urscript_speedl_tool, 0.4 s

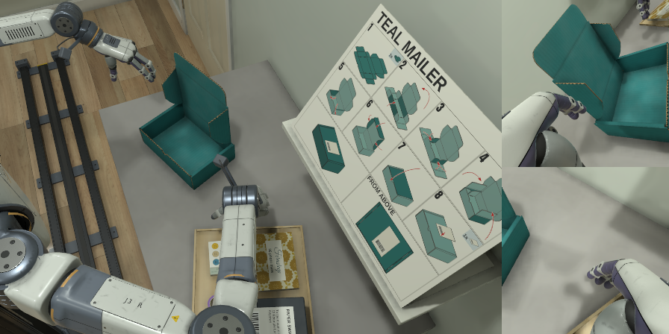R -38 991 540, -47 87 13, 75 32 58, 96, tips 15 -16 121, 21 110 122, 4 110 123, -13 111 119, -28 108 100. L -338 917 919, 17 98 -2, -98 18 13, 96, tips 15 12 123, 23 -105 124, 6 -106 126, -10 -41 66, -21 -39 60. Base. Camera 1096, 0 83 55, 100 0 0

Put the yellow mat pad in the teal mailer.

speedl(in_tool([-0.145, 0.028, -0.034, -0.36, -0.37, 0.51]), a=5) # right
rq_move(0) # right
set_thumb([0.000, 0.000, 0.000]) # right
set_index([0.000, 0.000, 0.000]) # right
set_middle([0.000, 0.000, 0.000]) # right
set_ring([0.000, 0.000, 0.000]) # right
set_little([0.000, 0.000, 0.000]) # right
speedl(in_tool([0.000, 0.000, 0.000, 0.00, 0.00, 0.00]), a=5) # left
rq_move(0) # left
set_thumb([0.000, 0.000, 0.000]) # left
set_index([0.000, 0.000, 0.000]) # left
set_middle([0.000, 0.000, 0.000]) # left
set_ring([0.000, 0.000, 0.000]) # left
set_little([0.000, 0.000, 0.000]) # left
set_base([0.000, 0.000, 0.000])
